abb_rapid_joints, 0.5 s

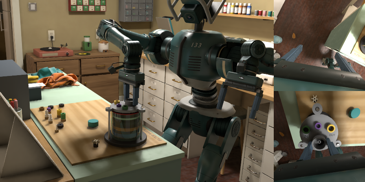R joints 109 14 -104 90 -72 81 -102, 447 -5 173, 0 0 -100, -9 -100 0, 45. L joints 129 97 -108 127 -91 92 -150, 359 407 220, 34 0 -94, 0 -100 0, 110. Torso joints 355. Base. Camera 1332 928 575, -67 -69 -27, -72 70 2
T_ROB_R: MoveAbsJ [108.9,13.6,-104.4,90.4,-71.6,80.6,-102.1], vmax, fine, tool0;
T_ROB_R: g_MoveTo 45.2;
T_ROB_L: MoveAbsJ [128.9,97.3,-107.6,126.7,-91.2,92.1,-150.5], vmax, fine, tool0;
T_ROB_L: g_MoveTo 110.0;
Set_torso [354.6];
Set_base [0.0,0.0,0.0];

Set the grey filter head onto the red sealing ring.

T_ROB_R: MoveAbsJ [108.2,13.6,-104.6,90.2,-71.8,80.1,-102.3], vmax, fine, tool0;
T_ROB_R: g_MoveTo 56.2;
